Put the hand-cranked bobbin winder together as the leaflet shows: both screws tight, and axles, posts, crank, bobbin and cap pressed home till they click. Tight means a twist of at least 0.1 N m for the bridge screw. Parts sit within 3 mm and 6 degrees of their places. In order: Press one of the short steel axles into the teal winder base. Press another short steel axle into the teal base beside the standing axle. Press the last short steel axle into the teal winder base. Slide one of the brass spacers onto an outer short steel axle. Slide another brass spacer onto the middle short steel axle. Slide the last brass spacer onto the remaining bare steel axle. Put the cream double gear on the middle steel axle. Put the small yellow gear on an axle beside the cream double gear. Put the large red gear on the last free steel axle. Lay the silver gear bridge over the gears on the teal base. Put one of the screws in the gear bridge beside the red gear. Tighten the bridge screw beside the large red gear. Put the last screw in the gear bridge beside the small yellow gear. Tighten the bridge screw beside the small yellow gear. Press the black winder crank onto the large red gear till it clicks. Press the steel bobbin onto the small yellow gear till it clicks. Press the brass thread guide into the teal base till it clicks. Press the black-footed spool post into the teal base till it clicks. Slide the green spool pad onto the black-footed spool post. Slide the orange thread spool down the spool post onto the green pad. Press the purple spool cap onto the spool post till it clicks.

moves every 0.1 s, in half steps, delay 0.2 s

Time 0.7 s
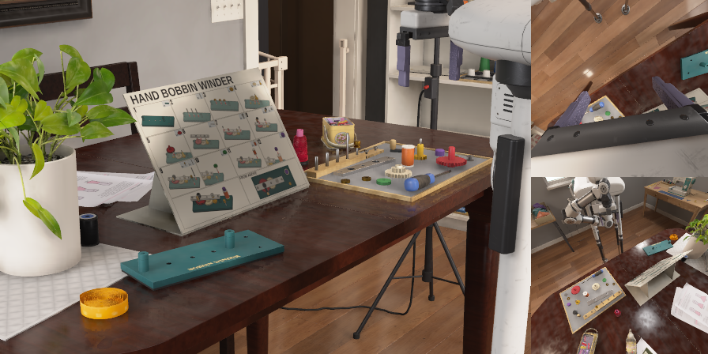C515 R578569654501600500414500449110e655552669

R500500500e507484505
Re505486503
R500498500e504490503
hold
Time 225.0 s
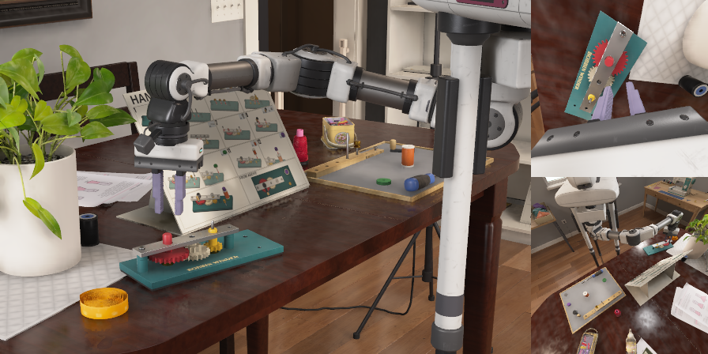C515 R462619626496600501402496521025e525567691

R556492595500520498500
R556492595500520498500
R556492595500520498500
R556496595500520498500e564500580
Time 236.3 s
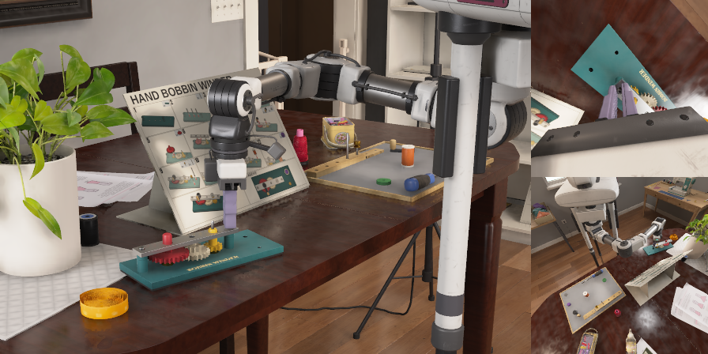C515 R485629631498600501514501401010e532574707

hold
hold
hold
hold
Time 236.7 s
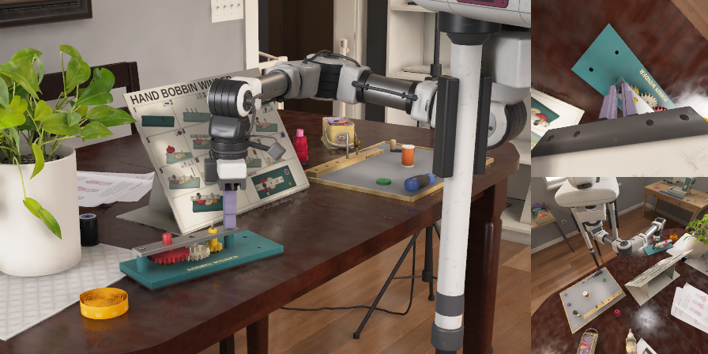C515 R485629631498600501514502401010e532574707

R502500498500542498500
R502500498498586500500
R502500498498604500500
R502500498496604499500
R502500500496604501500
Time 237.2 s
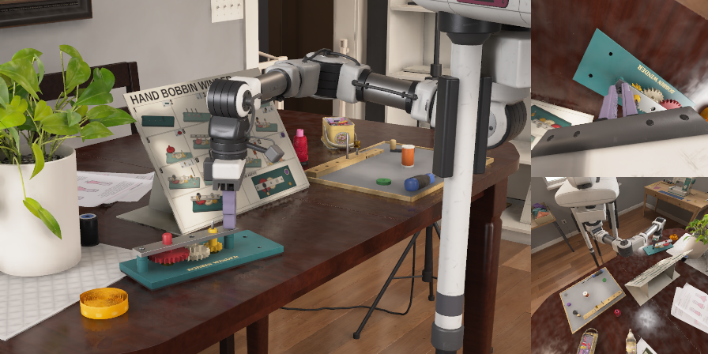C515 R485629630498600502474501404010e532572707

R502500500498606502500
R502500500498606500500
R502498500496604499500
R504498501496604499500
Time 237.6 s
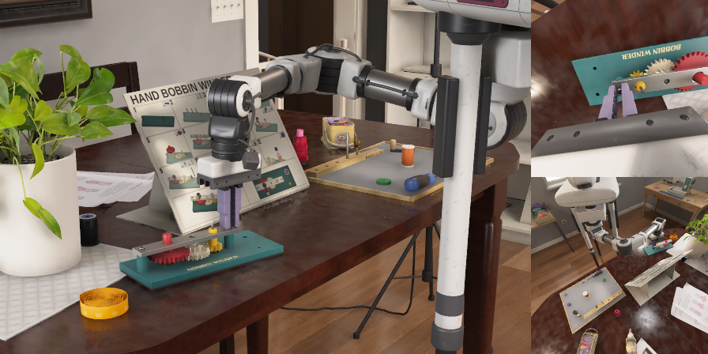C515 R484629630498600501413499450010e532569707

R504500501498606500500
R504500501498606500500
R504498501498606500500
R506498501498604500500
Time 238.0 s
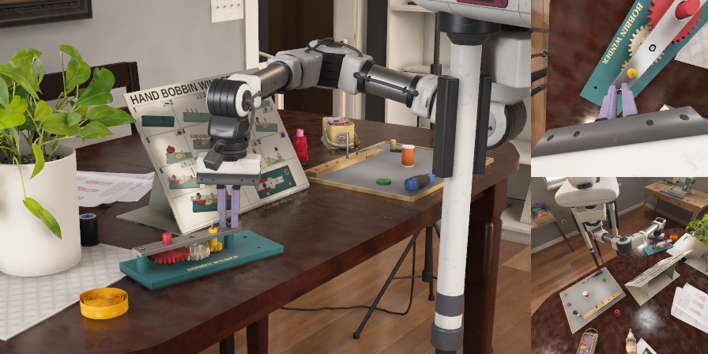C515 R484629630498600500403498526010e533566707

R506498501498604500500
R506498501496606499500
R506498499496606499500
R506500499496604499500
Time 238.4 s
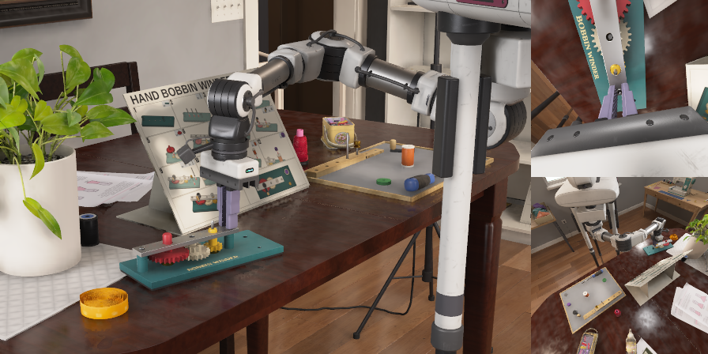C515 R484629630496600501449498586010e534561706

R506498499496604497500
R506498499496604497500e501490496
R506498499498604500500e496512501
R507498497498606500500
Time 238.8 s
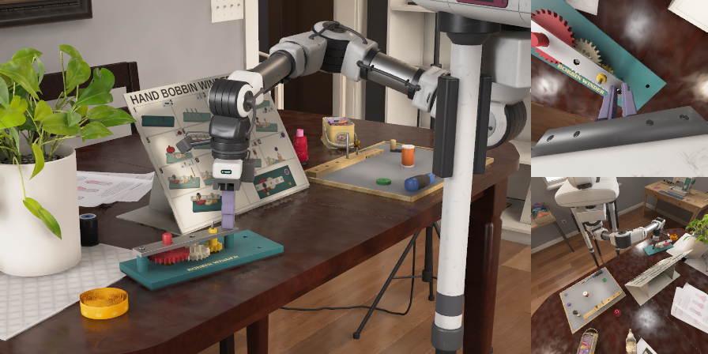C515 R484629631496600501525500597010e535557705

R507498497496606499500
R507498497496604499500e498506500
R505498497496604499500e497514504
R505498497496604499500
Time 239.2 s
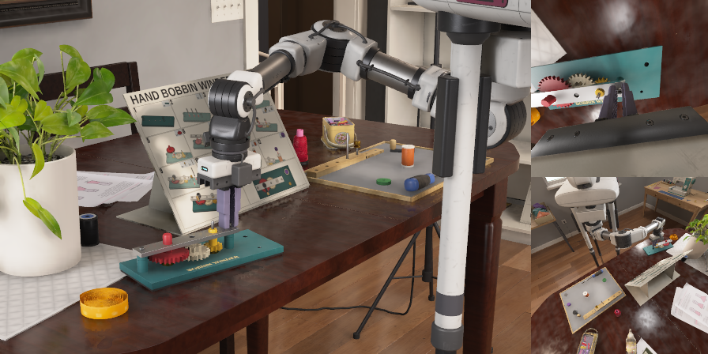C515 R484629631496600502586502551010e535558704

R505498497496598499510
R505498497498562500508
R503498496498522500500
hold
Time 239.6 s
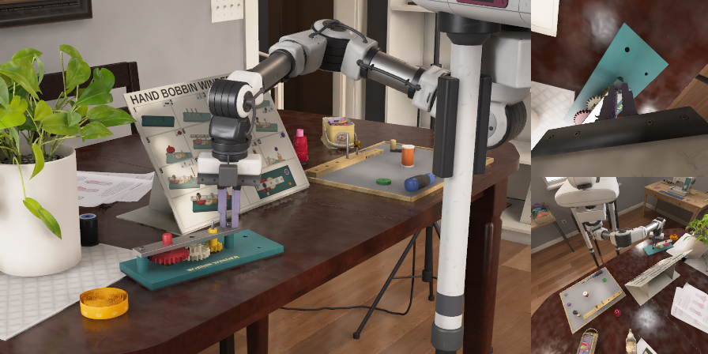C515 R484629631497600503598503482010e535556704

hold
R502500500
hold
hold
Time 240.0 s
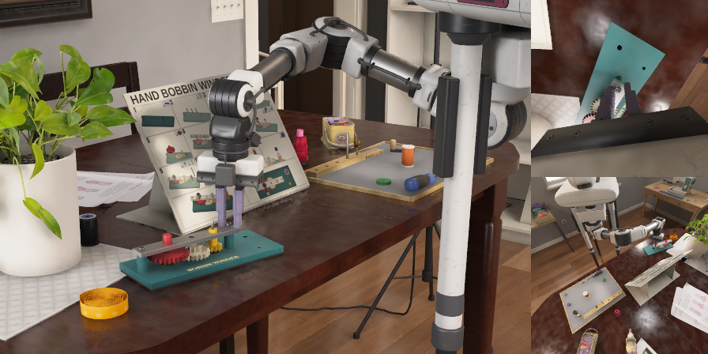C515 R485629630497600502598503478018e535556704

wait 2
R498502500
R500504500
R500506500
R500506502
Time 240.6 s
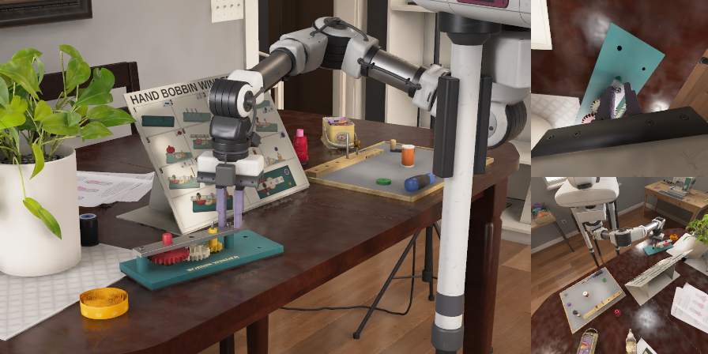C515 R485629630497600502598503478018e535556704

R500500500
hold
hold
hold
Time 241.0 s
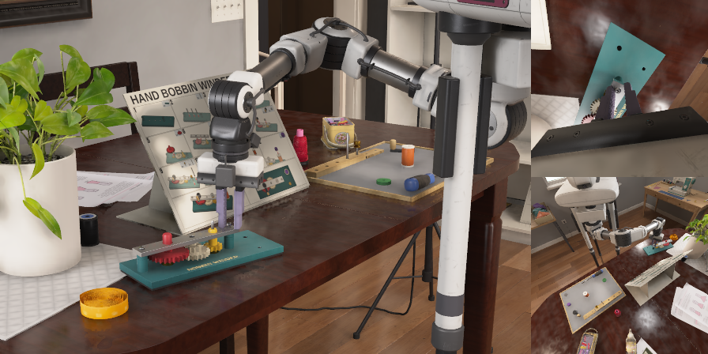C515 R485630630497600502598503478018e535556704

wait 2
R497500504
R495498503500494500500
R497498504502458498500
R500500500502418498500
R498500500502400498500
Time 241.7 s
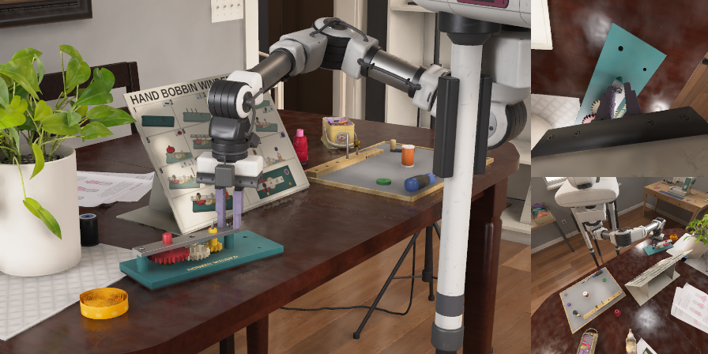C515 R484629631498600502599503484018e535557704

R500500500502396498500
R500500500502396498500
R500500500502396498500
R500500500504396499500
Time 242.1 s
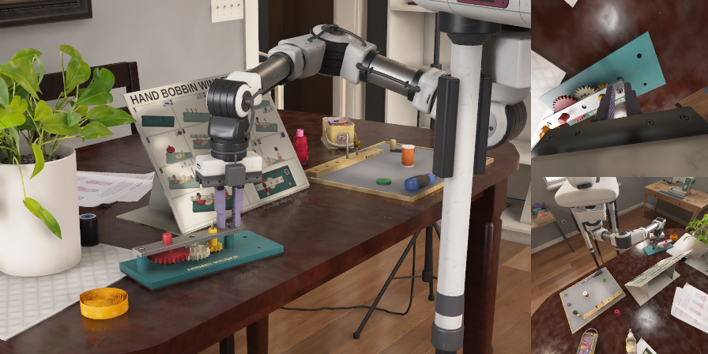C515 R484629631498600502584501555018e534562705

R500502500504396499500
R500500498502396498500
R500500500502396498500
R500500500504396499500
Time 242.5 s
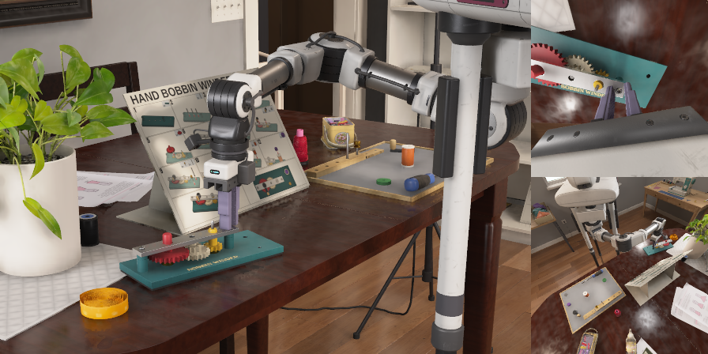C515 R484630631498600502522498598018e533565706

R500500500504394499500
R500500500502394498500
R500500500502396498500
R500500500502396498500
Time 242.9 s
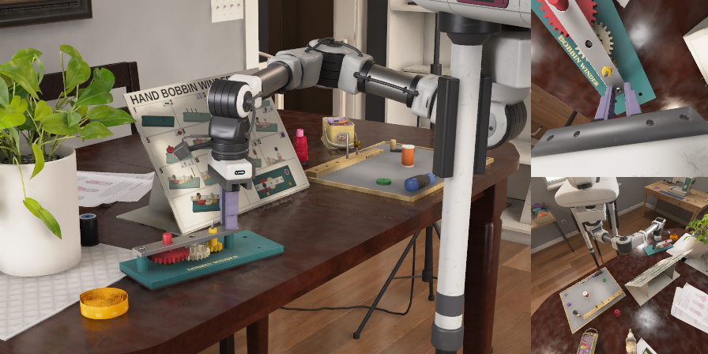C515 R484629631497600502446496584018e533568707

R500500500502396498500
R500500500504396499500
R500500500504396499500e496518499
R500500500503396496500
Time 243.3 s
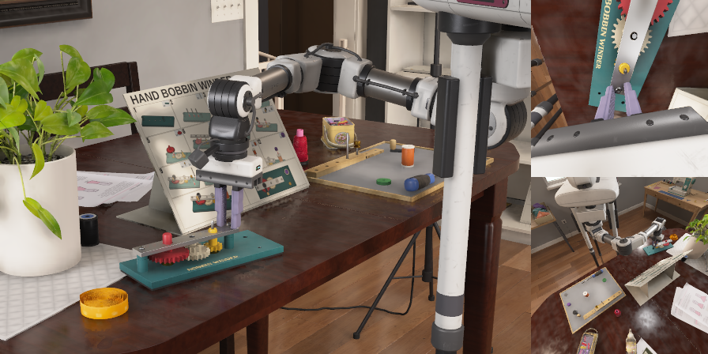C515 R484629631497600502403497522018e532571707

R500500500503396496500
R500500498502396498500
R500500500504396499500
R500500500504396499500
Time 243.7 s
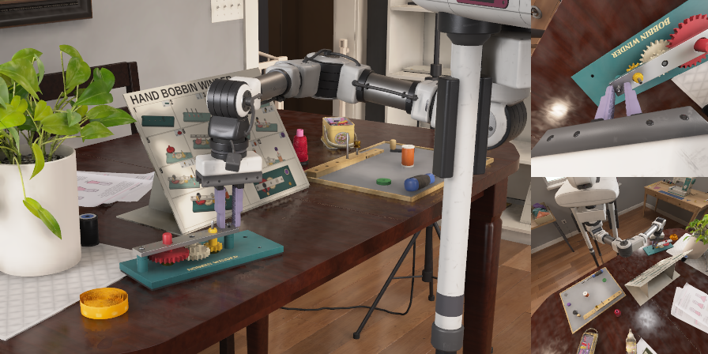C515 R484629631498600502415499447018e532574707

R500500500502396498500
R500500500502396498500
R500500500502396498500
R500500500502396498500
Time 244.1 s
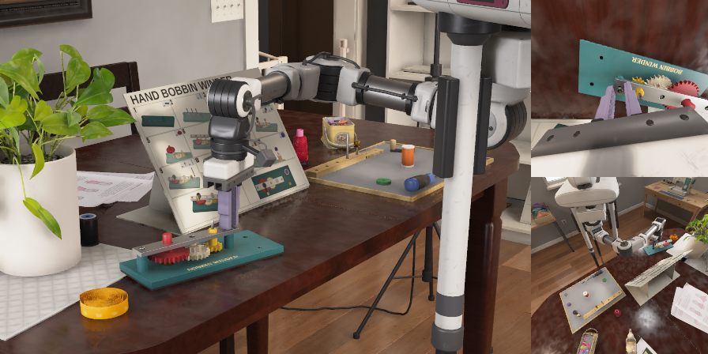C515 R484629631497600502476501403018e531576707

R500500500504396499500
R500500500504396499500
R500500500504402499500
R500500502502438498500
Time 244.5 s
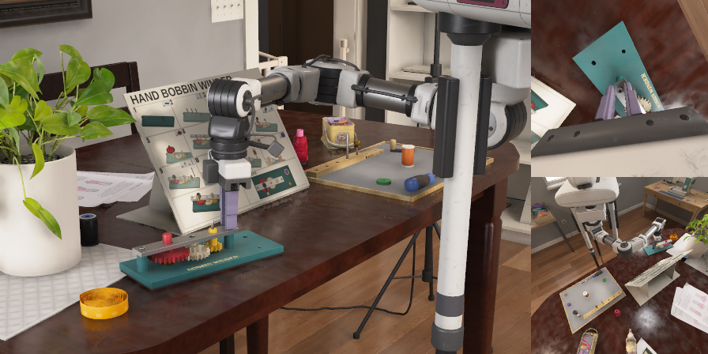C515 R484629631497600502552503414018e531577707

hold
hold
R500502500500500500482
hold
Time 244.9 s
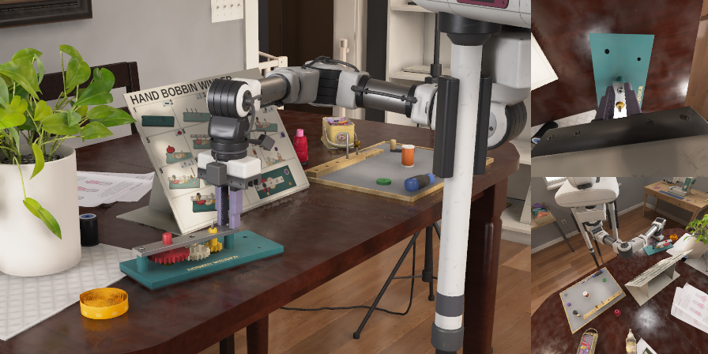C515 R484629631498600502579503439018e531577707

hold
hold
R498500500500508500500
R498500500498544502500e500502500
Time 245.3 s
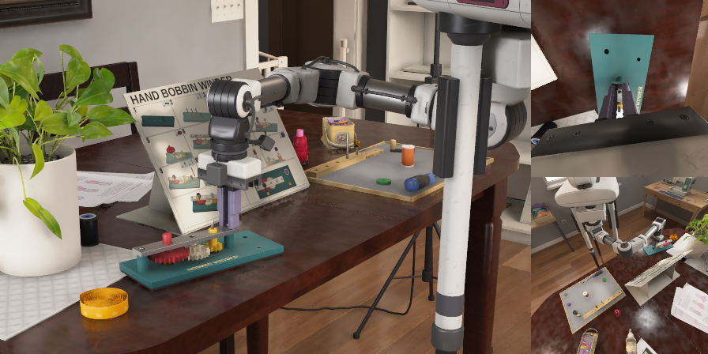C515 R484630631498600502579503439010e531578707

R498500500498582502500
R498500500498602502500
R498500500497606504500
R498498502497606504500
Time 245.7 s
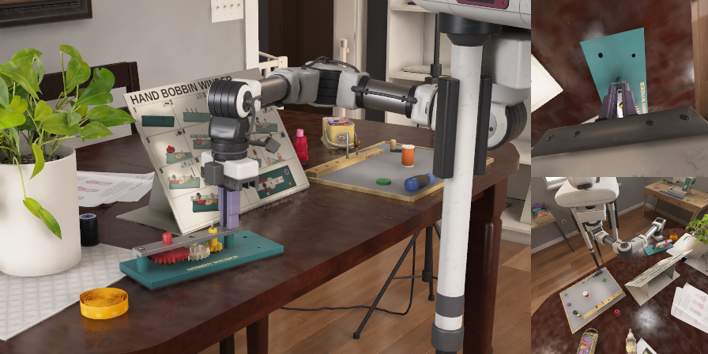C515 R484630631498600502549503413010e531577707

R498498502495608503500e502496502
R498498502495608503500
R498498502497606504500
R498498502498606502500
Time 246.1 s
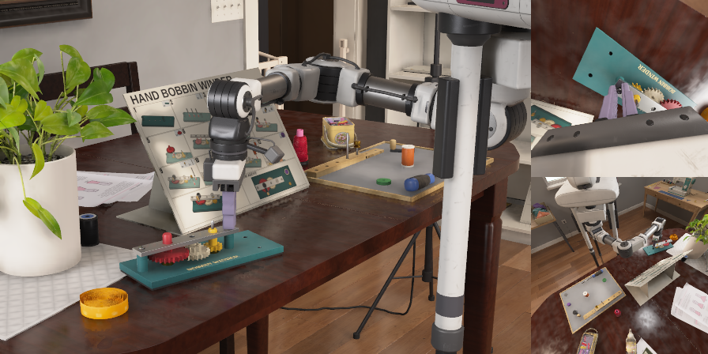C515 R485630631498600502473501404010e531576707

R498498502498608502500
R498498502497608504500
R497498504497606504500
R499498504497606504500e502492500
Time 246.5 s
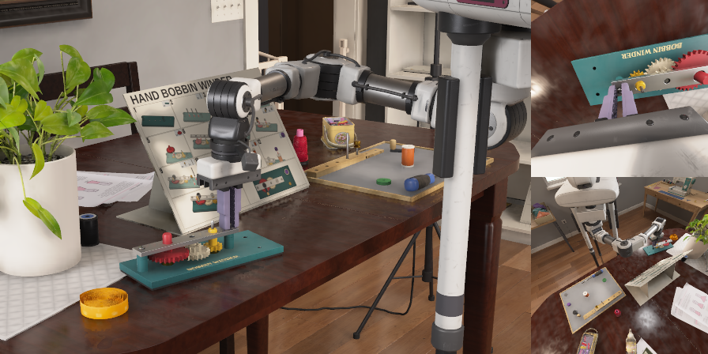C515 R484630630498600502413499451010e532573707

R499498504498608502500
R499498504498608502500
R500498502498606502500
R500498502498606502500
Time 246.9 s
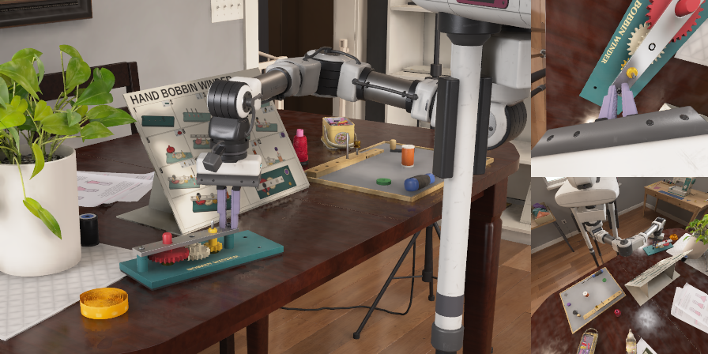C515 R484630630498600502404497528010e532571707

R502498502498608502500
R502498502498608502500
R502498502498606502500
R502498502498606502500e502488498
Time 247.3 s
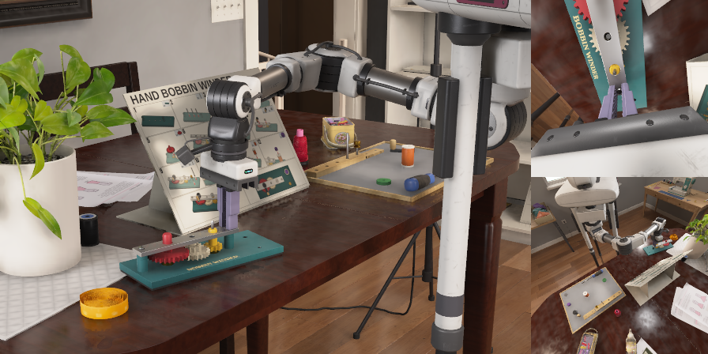C515 R484630630497600502452497588010e533568706

R502498502498606502500
R502498502498606502500
R502498500498606502500
R502498500498608502500
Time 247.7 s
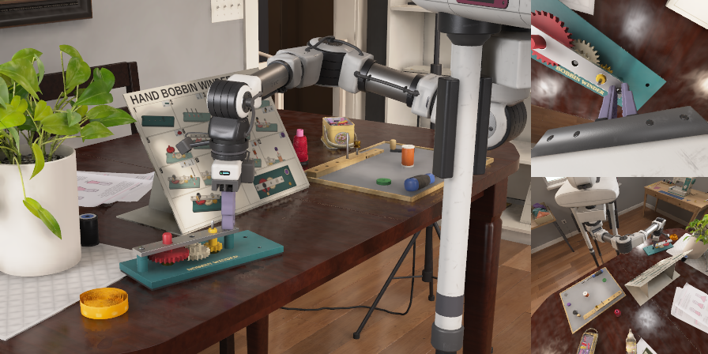C515 R484630631497600502527499596010e533565706

R502498500498608502500
R502498500496606501500
R500498500496604501500
R500498500498604502500
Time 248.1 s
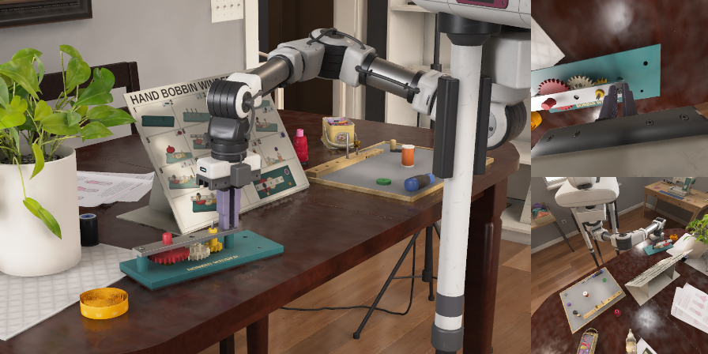C515 R484630631498600502588501548010e534560705

R500498500498598502500e503484495
R500498500498562502500
hold
R500498500500504500500
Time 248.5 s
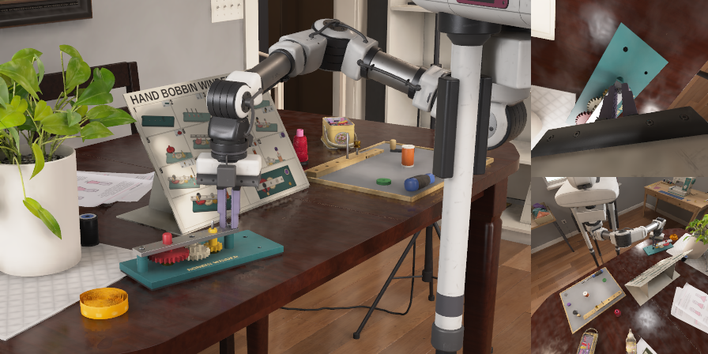C515 R484630631498600502597502477010e535557704

hold
hold
hold
hold
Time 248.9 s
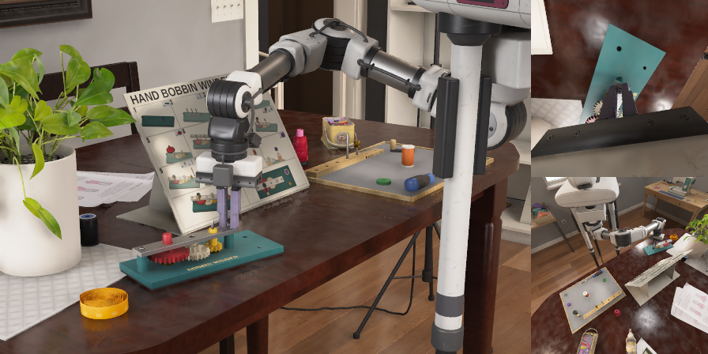C515 R484630631498600502596502473010e535557704

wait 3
R500496500500500500510
R500496500500500500508
hold
hold
R500498500
hold
R500502500500476500500
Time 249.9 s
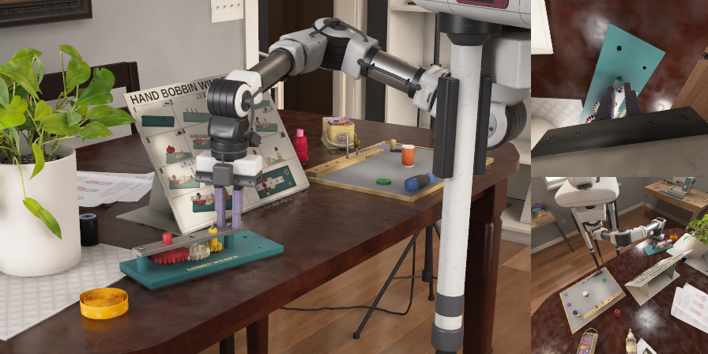C515 R484629631498600502596503473018e535556704

R500500500502434500500
R500500500502406498500
R500500500502396498500
R500500500504396499500
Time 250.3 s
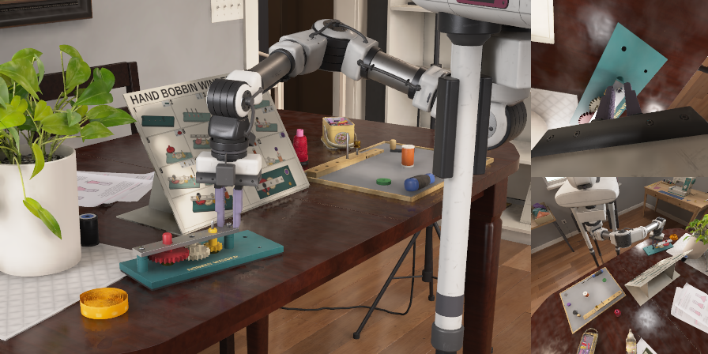C515 R484629631497600502600503505018e534559705

R500500500504396499500
R500500500502394498500
R500502500502394498500
R500502500504396499500
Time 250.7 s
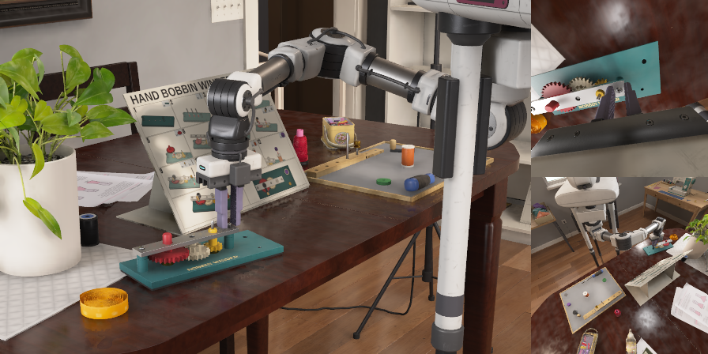C515 R484629631497600502568500574018e534563706

R500500500504396499500
R500500500502394498500
R500500500502394498500
R500500500504396499500
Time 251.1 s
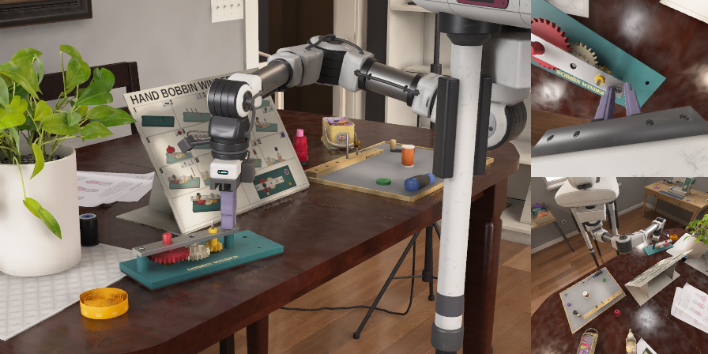C515 R484629631497600502496498600018e533567706

R500500500504396499500
R500500500502394498500
R500500500503394496500
R500500500502396498500
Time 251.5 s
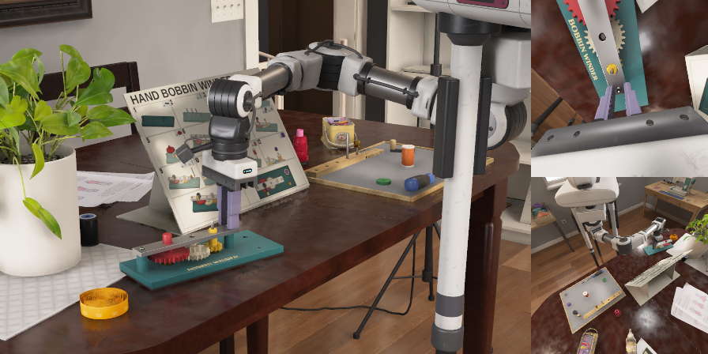C515 R484629631497600502426496567018e532570707

R500500498502396498500
R500500500504394499500e496516499
R500500500504394499500
R500500500502396498500
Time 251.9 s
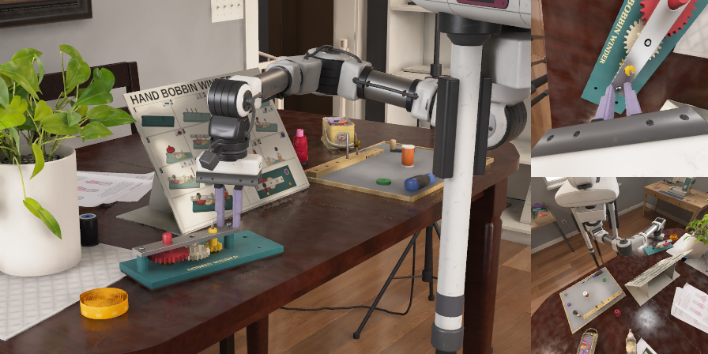C515 R484629631497600502400497495018e532573707

R500500500502396498500
R500500500504394499500
R500500500504394499500
R500500500502396498500
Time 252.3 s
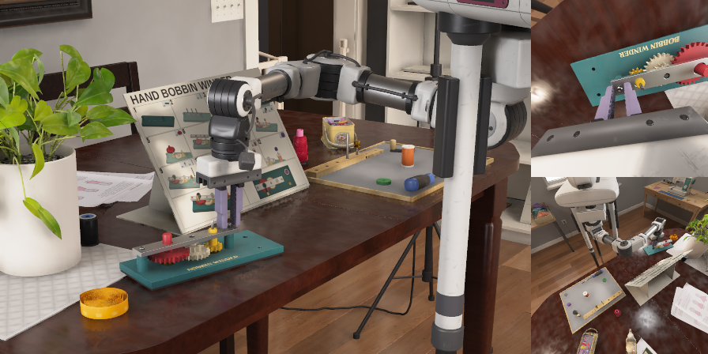C515 R484629631497600502433499426018e532575707

R500500500503396496500
R500500500504394499500
R500500500504394499500
R500500500502396498500e498514500
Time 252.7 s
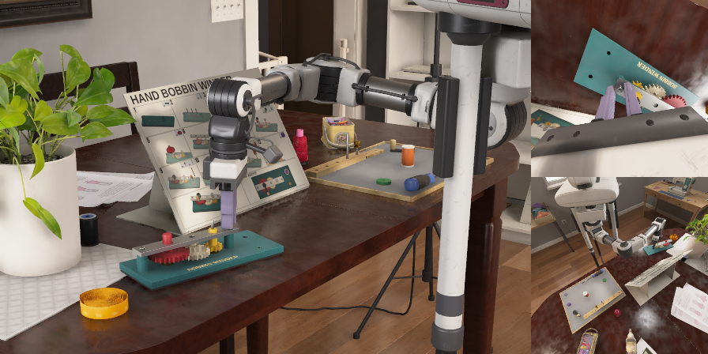C515 R484629631498600502505502400018e531576707

R500500500502396498500
R500500500502418498500
R500500500502460498500
hold
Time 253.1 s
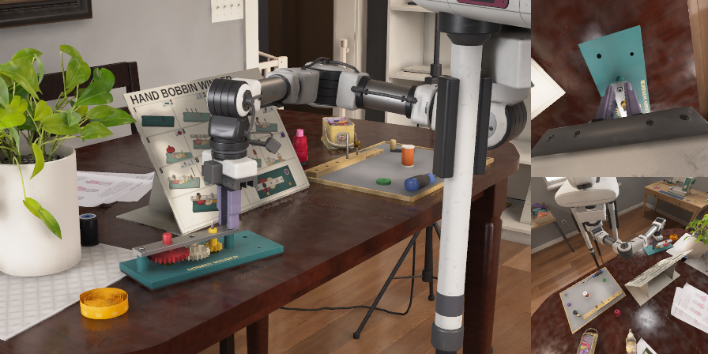C515 R484629631498600501573503431018e531578707

hold
R500500500500500500482
hold
hold
hold
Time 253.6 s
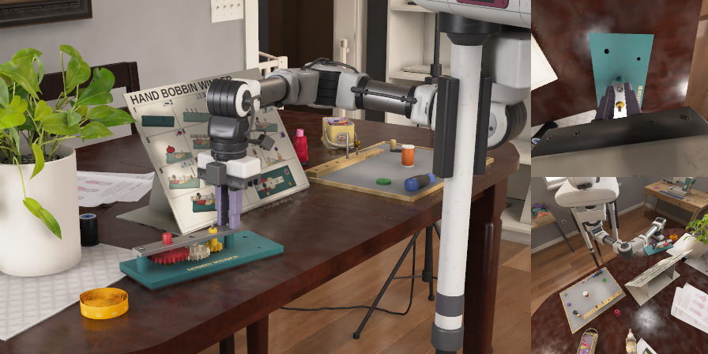C515 R484629631498600502579503439018e531578707

hold
hold
R500500502500524502500
R500500502498566502500
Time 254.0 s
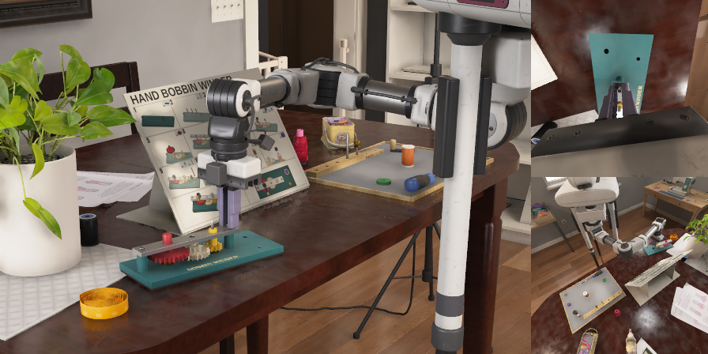C515 R484629631498600502579503439010e531578707

R500500502498594502500
R500500502498604502500
R500500502498606502500
R500500502498606502500e500498500
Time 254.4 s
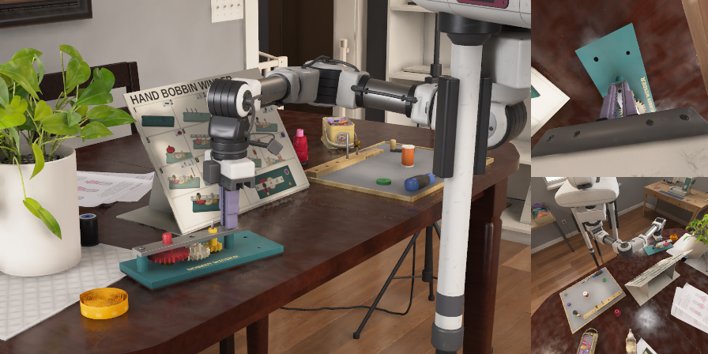C515 R484629631498600502530502405010e531577707

R500500502498606502500
R500500502498608502500
R500500502497608504500
R500500502497606504500
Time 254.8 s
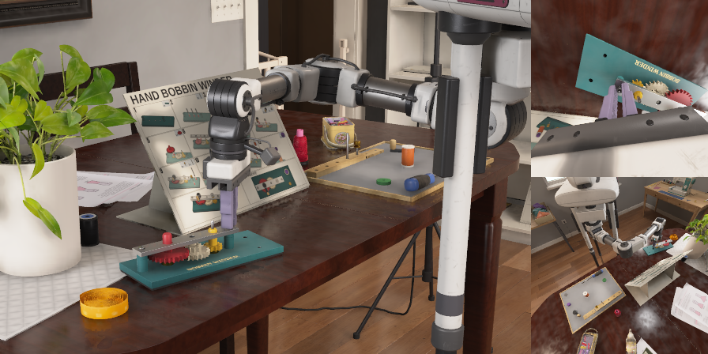C515 R484629631498600502454501411010e531576707

R500500502498606502500
R500500502498606502500
R500500502498606502500
R500500502498606502500
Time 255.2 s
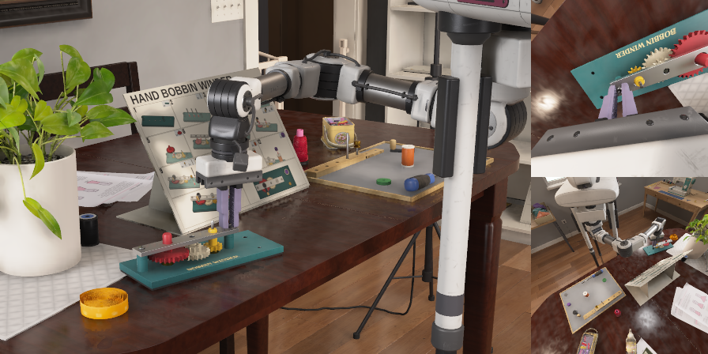C515 R484629631497600502405498470010e532573707

R500500502497606504500
R500500502497606504500
R500500502498606502500e502494500
R500498502498606502500
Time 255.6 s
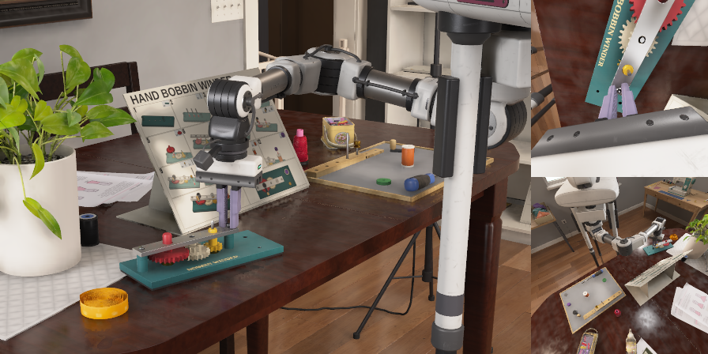C515 R484629631497600502411497546010e532570707

R500498502498606502500
R500498502498606502500
R500498502498606502500
R500498502498606502500
